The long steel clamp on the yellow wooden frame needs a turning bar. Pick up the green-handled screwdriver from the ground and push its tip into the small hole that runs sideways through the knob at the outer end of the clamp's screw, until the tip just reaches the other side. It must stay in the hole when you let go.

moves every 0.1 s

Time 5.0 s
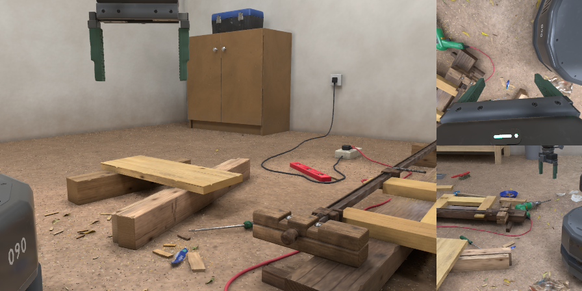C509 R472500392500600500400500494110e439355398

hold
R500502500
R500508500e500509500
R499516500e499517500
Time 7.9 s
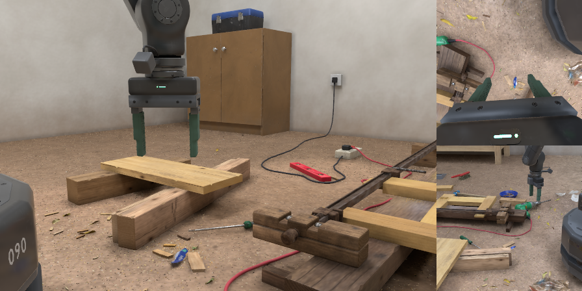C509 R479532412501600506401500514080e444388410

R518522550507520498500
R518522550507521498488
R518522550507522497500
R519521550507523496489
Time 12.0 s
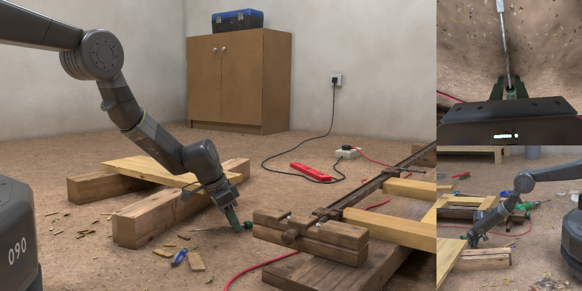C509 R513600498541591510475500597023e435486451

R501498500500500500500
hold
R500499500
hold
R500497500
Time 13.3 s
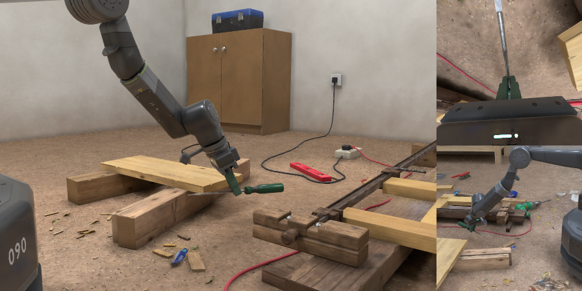C509 R514573498541591511475500597005e438454454

R500458500
R500467499
R500481500
R500493500
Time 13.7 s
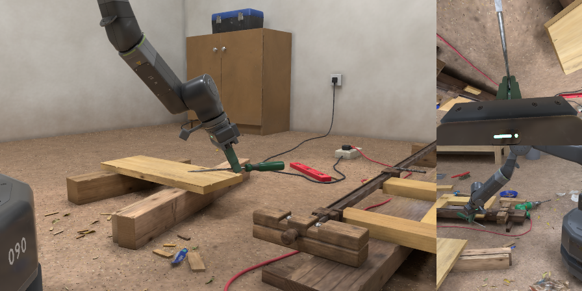C509 R514559498541591510475500597005e437441454

hold
hold
R496498488495493502500
R492498477489486504500
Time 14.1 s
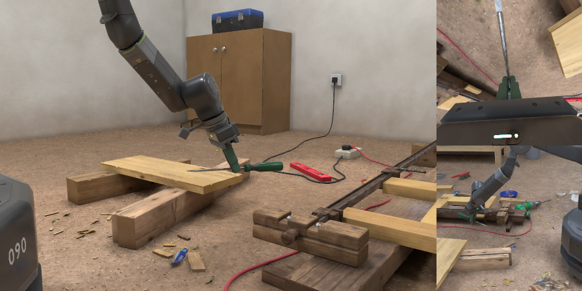C509 R513559495538592508469504595005e438440453

R490497470485479506500
R488497468484473508500
R488497468485470510500
R489497470486469511500
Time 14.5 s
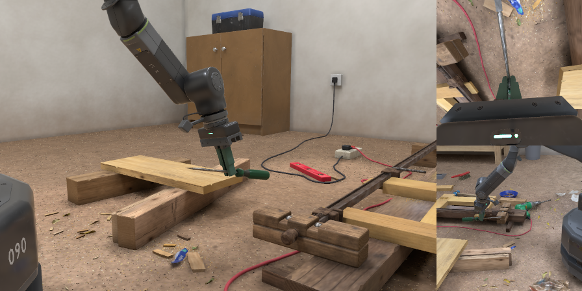C509 R508558482524597500433517572005e440434450

R489498473489467512500
R489498474492467513500
R490498475495467514500
R489498477497466514500
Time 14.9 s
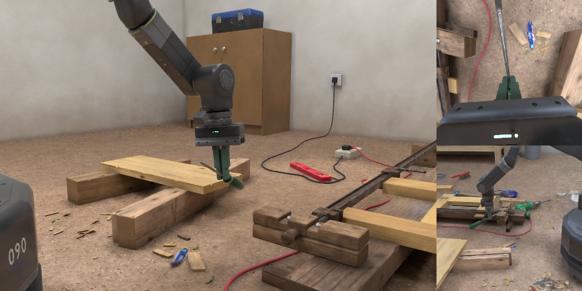C509 R503558471505600497405506530005e444431445

R489498477500466514500
R489498477503466514500
R490498478506467514500
R490498479509468514500
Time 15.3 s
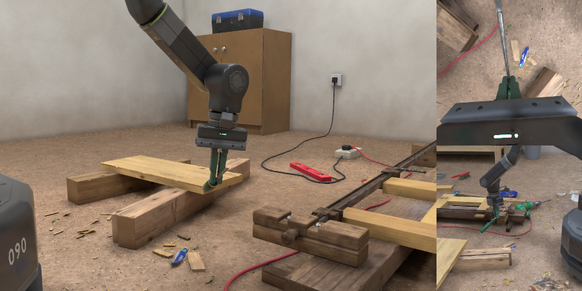C509 R498558461485599500403485480005e449430438

R489498478512468514500
R488499477514468513500
R488499477517469511500
R488499476519471511500
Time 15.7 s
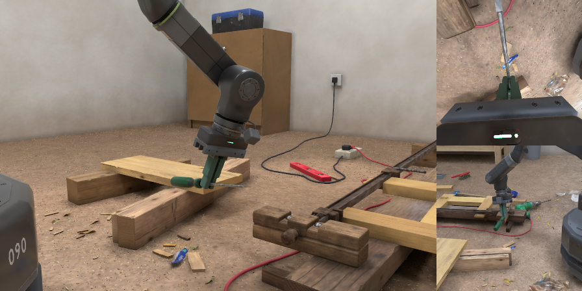C509 R493557452465593510427480435005e456430430

R488499474521473510500
R488500473523476508500
R491505477520481506500
R495512482515487504500
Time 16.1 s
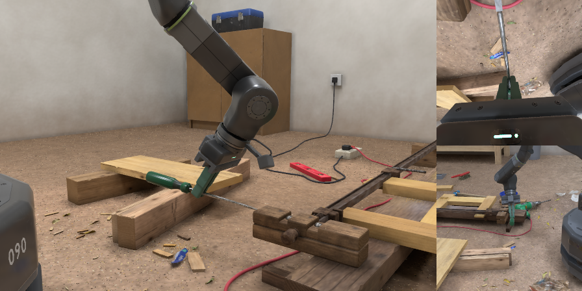C509 R488559441450583523453496412005e463434419

R505518486508493502500
R515518489503498501500
R517512492
R514505494
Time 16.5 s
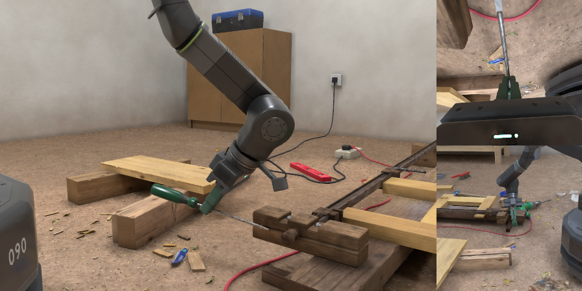C509 R494566437448581525457500410005e466444414

R508501496
hold
hold
hold
R503499499
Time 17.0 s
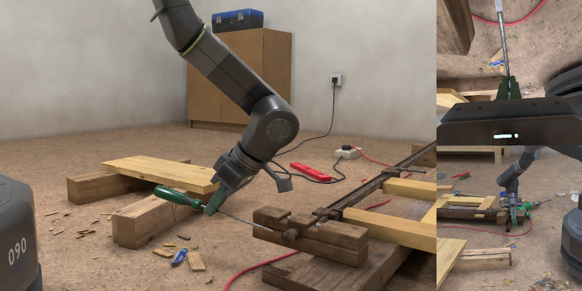C509 R495566436448582525456500410005e467446413

R506499497
R508500496
R507501497
R507501497
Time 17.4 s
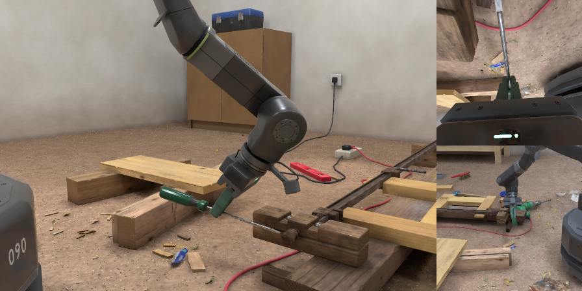C509 R499567435448582525456500410005e468448412

R507501497
R507500497
R507500496
R507501496
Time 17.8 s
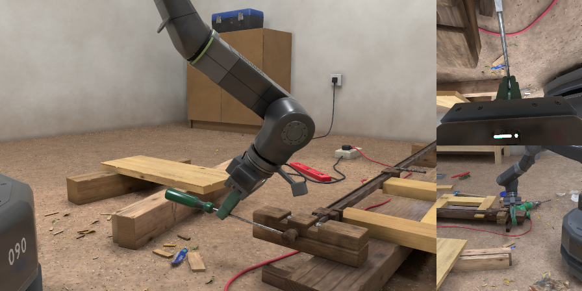C509 R502567433448581525457500410005e468451411

R507501496
R507500497
R507500497
R506501497
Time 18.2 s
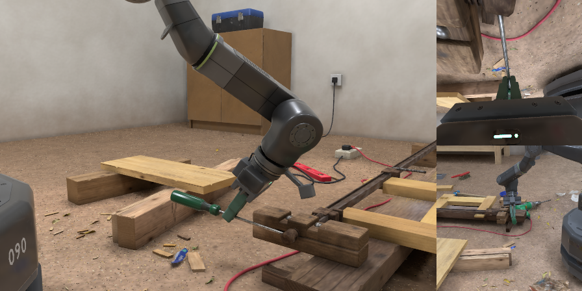C509 R505568432448582525456500410005e469454409

R504501497
R502499499
R501499500
hold
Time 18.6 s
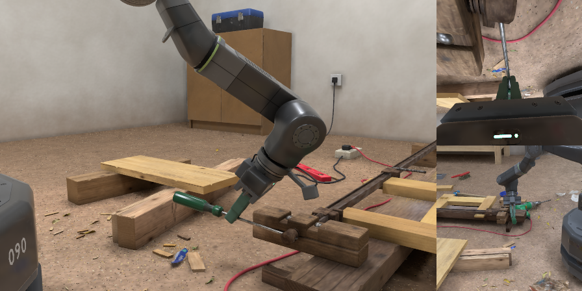C509 R506568431448582525456500410005e469455409

hold
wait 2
R499502500499500497500
R499505500498500495500
R499506500497500494500
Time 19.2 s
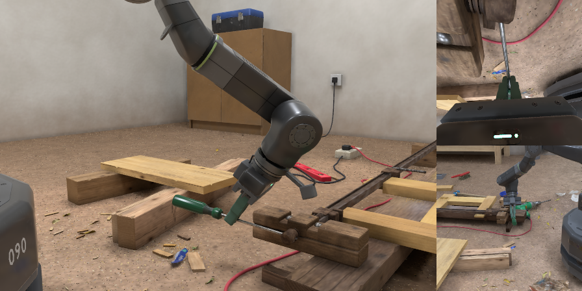C509 R506569431451584524456500410005e469454409

R499506500497500494521
R500503500498500496500
hold
hold
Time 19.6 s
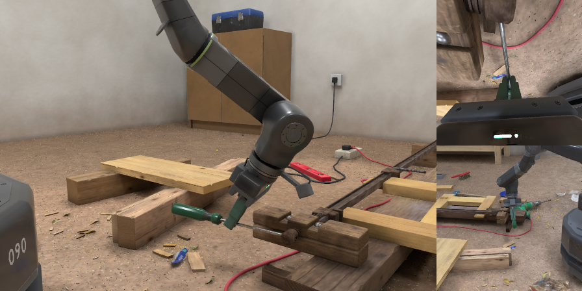C509 R505571431456587521456500410011e468452411

hold
hold
R500498500
R504491498
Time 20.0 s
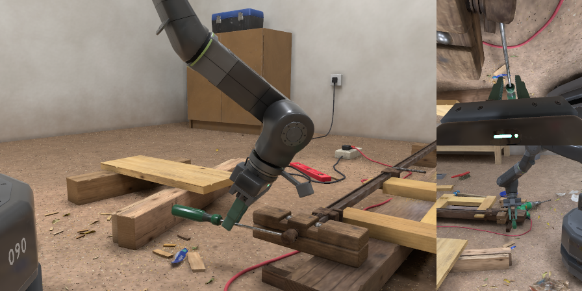C509 R506571431456587521456500410026e468452411

R508482496
R511472494
R511465494
R510460496
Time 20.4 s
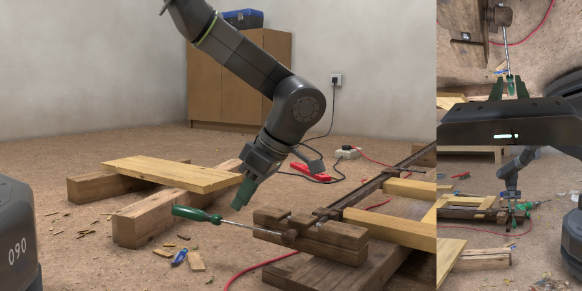C509 R510558429456587521456500410026e468444409

R506459497
R504465498
R502473498
R501485499
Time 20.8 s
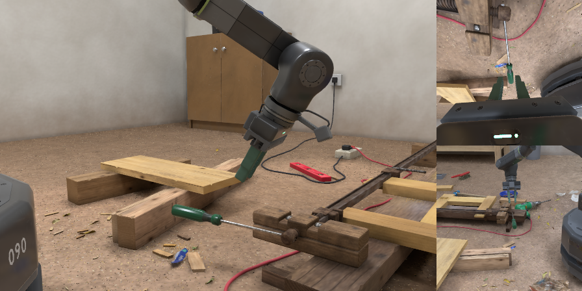C509 R512545428456587521456500410026e467434407

hold
hold
hold
hold
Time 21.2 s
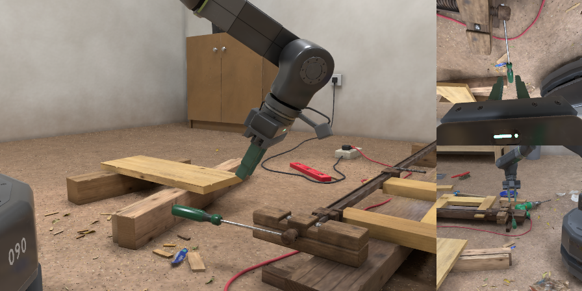C509 R512544428456587521456500410026e467433407

hold
hold
R499500500
hold
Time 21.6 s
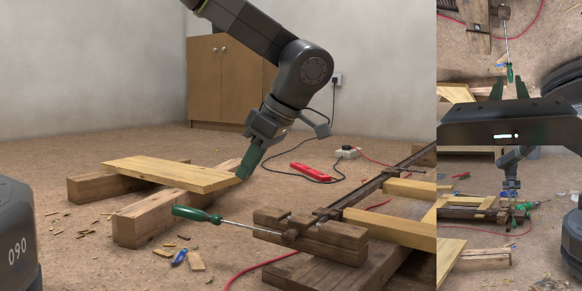C509 R512545428456587521456500410026e467433407

hold
hold
hold
hold
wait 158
done
